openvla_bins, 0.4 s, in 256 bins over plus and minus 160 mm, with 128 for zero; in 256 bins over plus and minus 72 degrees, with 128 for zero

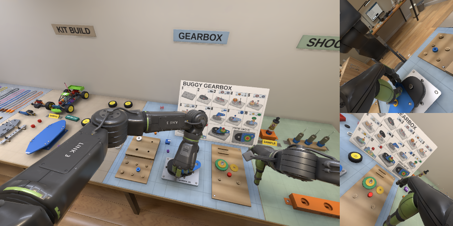R 316 203 560, 1 76 65, 21 -63 75, 96, tips 15 -13 123, 24 105 124, 6 106 125, -10 40 66, -21 39 59. L 42 230 602, 2 76 65, 42 -59 68, 9, tips 16 -36 123, 24 -60 125, 6 -60 124, -10 -42 57, -22 -41 51. Base. Camera 631, 0 -76 -65

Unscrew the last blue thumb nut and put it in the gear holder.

128 128 128 128 128 128 255 128 128 128 128 128 128 128 128 128 128 128 128 128 128 128 127 128 127 127 61 71 0 128 128 128 128 128 128 128 128 128 128 127 127 128 128 128 128 128 128
